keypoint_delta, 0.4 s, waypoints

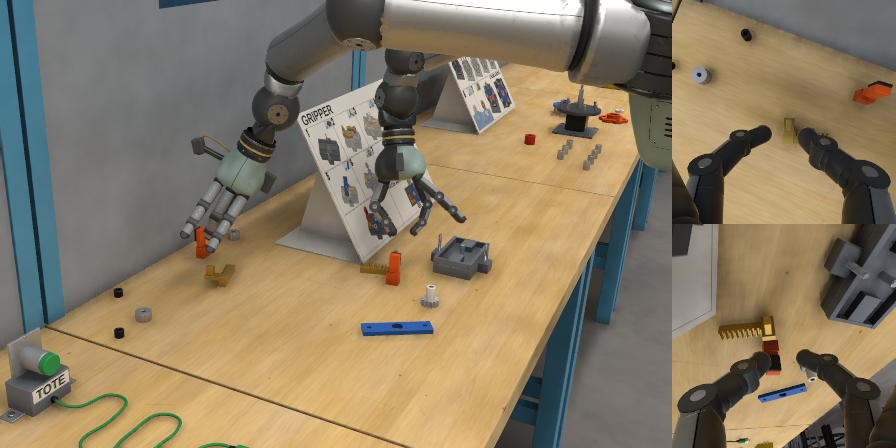R 141 533 1323, 9 93 -35, 99 -12 -6, 22, tips 0 -21 145, 23 103 129, 0 19 147, -23 103 129. L -187 510 1236, -44 90 -1, 15 8 99, 22, tips 0 21 145, 23 -103 129, 0 -19 147, -23 -103 129. Base. Camera 619, 1 37 93, 100 -4 0

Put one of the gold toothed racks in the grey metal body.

R491549505495500501504499499t500500500i500500500m500500500r500500500 L501499501499500495500501504t500500500i500500501m500500499r500500500 B500500500
